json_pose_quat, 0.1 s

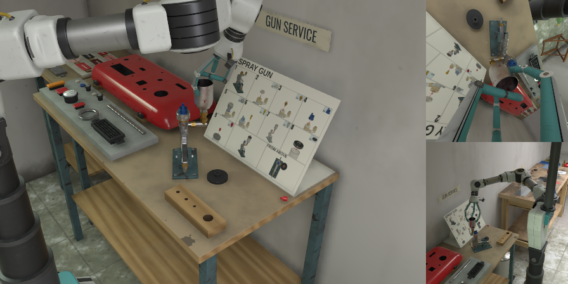R 600 -150 233, -12 37 -92, -38 84 39, 73, tips 0 53 154, 32 20 197, -33 18 200. Base. Camera -129 -1076 814, 53 65 -54, 78 -63 0
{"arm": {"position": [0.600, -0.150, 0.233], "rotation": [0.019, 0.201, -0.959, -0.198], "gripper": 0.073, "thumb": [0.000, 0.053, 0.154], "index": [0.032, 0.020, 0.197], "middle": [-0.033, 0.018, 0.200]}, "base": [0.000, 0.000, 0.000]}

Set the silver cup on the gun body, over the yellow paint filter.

{"arm": {"position": [0.600, -0.151, 0.227], "rotation": [0.019, 0.201, -0.959, -0.197], "gripper": 0.058, "thumb": [0.000, 0.053, 0.155], "index": [0.027, 0.019, 0.197], "middle": [-0.028, 0.018, 0.200]}}
